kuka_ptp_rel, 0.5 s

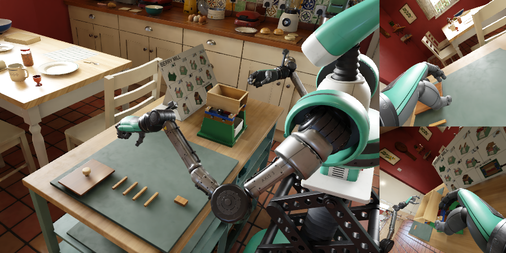R joints 11 23 42 103 100 -98 31, 414 -337 208, -8 99 -12, 99 6 -14, 36, tips 15 21 124, 23 72 125, 6 72 125, -10 40 66, -22 39 59. L joints 41 43 -22 99 31 -61 31, 648 286 133, 29 -8 -95, -95 -8 -29, 45, tips 15 -17 124, 24 -77 126, 6 -78 125, -10 -40 66, -22 -39 59. Torso joints 220. Base. Camera 28 938 738, 43 -74 -52, -85 -53 5

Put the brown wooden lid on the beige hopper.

R: GRIP(36.0)
L: PTP_REL {A1 6.83, A2 -4.92, A3 3.32, A4 -22.03, A5 -3.38, A6 2.79, A7 5.52}
L: GRIP(45.4)
